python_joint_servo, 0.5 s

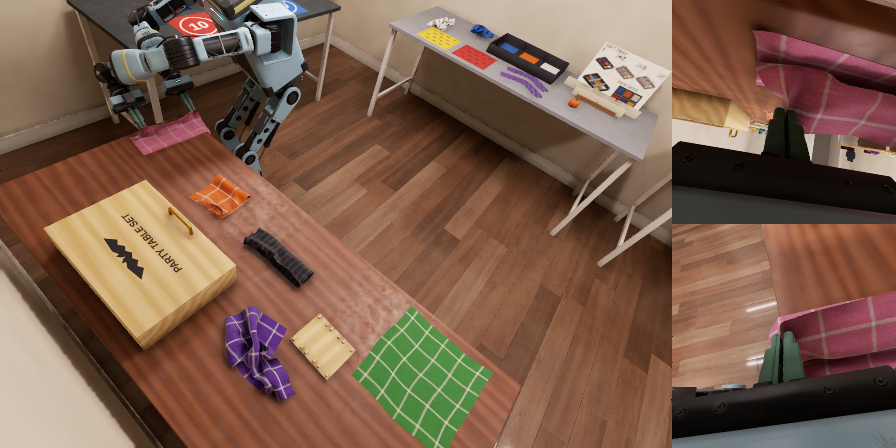R joints 87 11 -85 100 76 -43 -19, 368 179 67, -14 78 -61, 99 17 0, 2. L joints 116 3 -123 57 83 -108 -28, 571 216 68, -14 78 -61, -98 -17 0, 2. Torso joints 403. Base. Camera 822 1451 1005, -50 -41 -76, -78 60 19
right.servo_j([1.517, 0.200, -1.489, 1.751, 1.326, -0.752, -0.339])
right.gripper.move(0.002)
left.servo_j([2.017, 0.055, -2.143, 0.988, 1.450, -1.890, -0.494])
left.gripper.move(0.002)
torso.move(0.403)
base.move(0.000, 0.000, 0.000)

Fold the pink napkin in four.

right.servo_j([1.449, 0.245, -1.472, 1.738, 1.407, -0.670, -0.491])
right.gripper.move(0.001)
left.servo_j([1.959, -0.035, -2.186, 0.842, 1.419, -1.929, -0.541])
left.gripper.move(0.000)
base.move(0.000, 0.000, -0.001)
